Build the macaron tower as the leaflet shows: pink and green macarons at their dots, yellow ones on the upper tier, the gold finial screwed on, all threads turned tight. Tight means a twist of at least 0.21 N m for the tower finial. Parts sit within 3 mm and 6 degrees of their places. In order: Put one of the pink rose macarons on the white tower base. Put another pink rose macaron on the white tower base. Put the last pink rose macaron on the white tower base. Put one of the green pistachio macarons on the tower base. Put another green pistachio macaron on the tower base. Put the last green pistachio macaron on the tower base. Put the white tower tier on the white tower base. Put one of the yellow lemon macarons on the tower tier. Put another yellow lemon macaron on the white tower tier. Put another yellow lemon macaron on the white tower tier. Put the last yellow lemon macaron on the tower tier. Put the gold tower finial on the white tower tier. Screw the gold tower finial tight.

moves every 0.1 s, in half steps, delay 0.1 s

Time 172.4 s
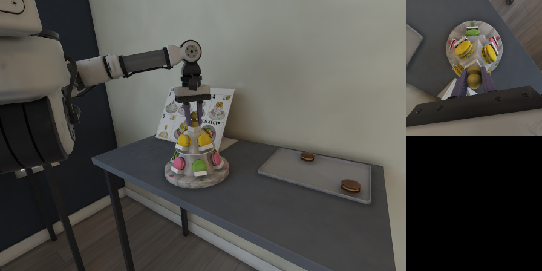C519 R491549423501600500403501474029e406505395

R498500500500546502500
R500500500500534502500e506492501
R500500500500528502500e499474496
R500500500500526502500
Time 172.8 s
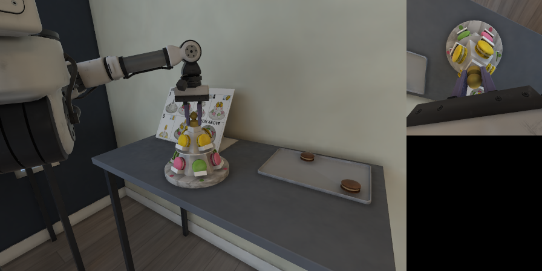C519 R491549423501600500400501508029e406506395

R498500500500518502500
hold
R500500500500504500500
hold
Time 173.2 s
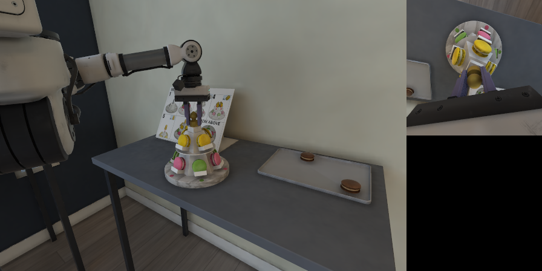C519 R491549423500600500402500520029e406503395

hold
R500500500500508500500
R500500500500514500500
R500500500500512500500
